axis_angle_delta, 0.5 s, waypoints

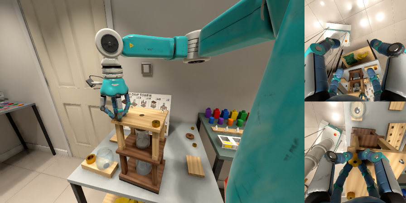R 434 -238 320, 1 0 -100, -30 -95 -1, 18, tips 0 -16 122, 15 0 122, 0 16 123, -16 0 122. L 307 320 527, 1 0 -100, 63 77 0, 77, tips 0 45 123, 45 0 123, 0 -46 123, -46 0 123. Base. Head -50 20. Camera 136 -71 485, 61 -72 -34, -77 -64 0

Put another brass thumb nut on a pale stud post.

right position: 0.0 0.1 -0.2; rotation: 0.01 0.01 -1.00 66.9; gripper: 0.3; thumb: 0.0 3.1 -2.4; index: -4.0 0.0 -3.8; middle: 0.0 -4.2 -3.9; ring: 4.0 0.0 -3.6
left position: 0.0 0.0 0.0; rotation: 0.70 0.60 -0.39 0.2; gripper: 7.8; thumb: 0.0 0.0 0.0; index: 0.0 0.0 0.0; middle: 0.0 -0.1 0.0; ring: 0.0 0.0 0.0
base: 0.1 0.0 0.0
